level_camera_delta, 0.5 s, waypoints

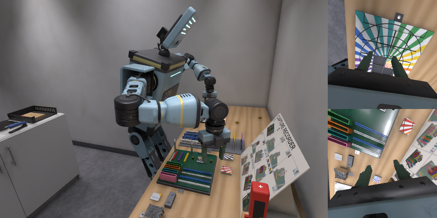R 170 442 624, -1 100 1, 97 1 24, 62. L 359 523 1489, -1 100 0, 93 0 -36, 54. Base. Camera 602, -2 34 94, 100 6 0

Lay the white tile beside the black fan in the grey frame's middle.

R474581381499554500500 L500500500 B500500500
